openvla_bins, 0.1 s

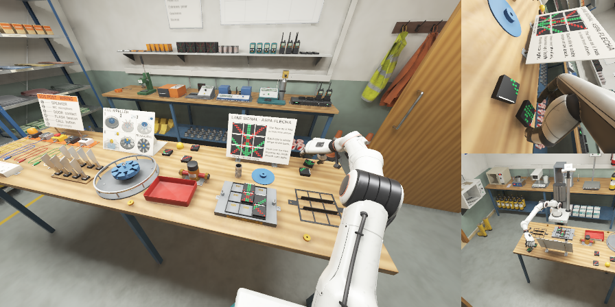R 508 36 970, 28 46 84, -80 -37 47, 47, tips 21 20 177, 21 113 178, 9 62 105, -14 57 94, -30 55 84. Base. Camera 656, 0 -81 -59

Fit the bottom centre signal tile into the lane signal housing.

128 128 128 128 128 128 88 128 128 128 128 128 128 128 128 128 128 128 128 128 128 128 128 128 128
